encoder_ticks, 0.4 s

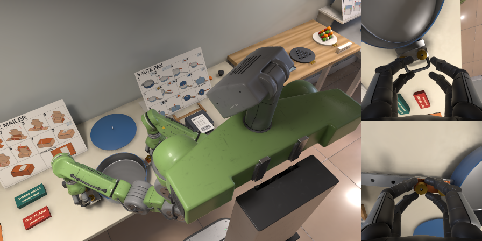R joints -39 26 14 67 129 136 66, 479 128 887, 0 0 -100, -21 98 0, 14, tips 19 -15 146, 18 14 147, -18 15 147, -18 -15 146. L joints 43 1 52 58 125 142 67, 418 507 918, 0 0 -100, -97 25 0, 33, tips 18 24 146, 18 -25 146, -18 -24 147, -18 24 147. Torso joints 757. Base. Camera -262 354 2041, 57 -28 -77, -48 -88 -3
1602,2344,2202,2816,3518,3593,2798,14,19,-15,146,18,14,147,-18,15,147,-18,-15,146,2532,2054,2638,2704,3466,3664,2815,33,18,24,146,18,-25,146,-18,-24,147,-18,24,147,757,0,0,2048

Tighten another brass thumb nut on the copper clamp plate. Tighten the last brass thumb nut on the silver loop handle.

1602,2318,2267,2763,3530,3574,2207,14,19,-15,147,18,15,147,-18,15,147,-18,-15,147,2532,2054,2637,2704,3466,3664,2815,32,18,24,146,18,-25,146,-18,-23,147,-18,24,147,757,0,0,2048
